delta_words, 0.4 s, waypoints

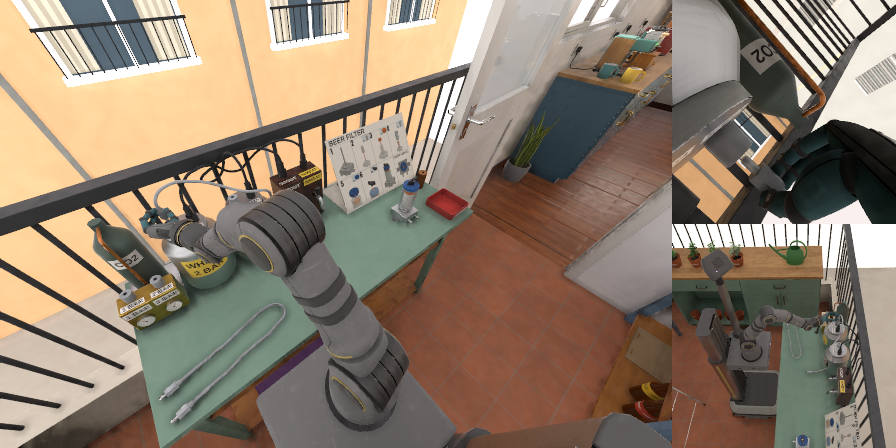R -450 449 461, -46 0 89, -89 0 -46, 11, tips 13 27 104, 18 51 105, 4 50 105. Base. Camera 1490, 0 73 68, 100 0 0

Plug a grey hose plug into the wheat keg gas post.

R left 1 down 8 tipaway 0 close 11t501520492i499486495m500494497
